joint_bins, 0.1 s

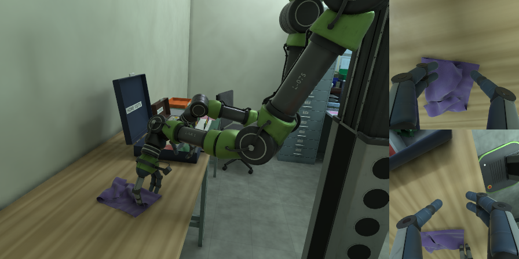R joints -8 -6 109 -18 -67 -152, 485 -194 923, 0 0 -100, -95 31 0, 44, tips 0 -31 146, 12 30 147, -12 30 147. L joints -26 17 73 -39 -93 -82, 552 72 875, 5 -3 -100, 30 95 -1, 60, tips 0 40 146, 12 -38 147, -12 -38 147. Torso joints 745. Base. Camera 291 768 1356, 14 -94 -31, -99 -16 5

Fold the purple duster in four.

128 128 128 128 128 128 90 128 128 128 128 128 128 128 128 128 128 128 128 128 128 128 122 128 128 128 128 128 128 128 128 128 128 128 128 128
